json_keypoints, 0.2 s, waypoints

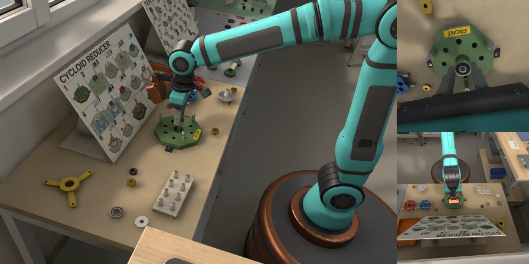R 653 23 800, 0 0 -100, 0 100 0, 34. Camera 461 851 1465, 11 -76 -64, -97 -23 10
{"arm": {"points": [652.8, 22.6, 919.6, 653.2, -3.9, 799.5, 653.2, 50.0, 799.7]}}

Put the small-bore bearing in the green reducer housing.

{"arm": {"points": [653.0, 22.1, 912.4, 653.0, 12.0, 792.5, 653.0, 32.2, 792.4]}}
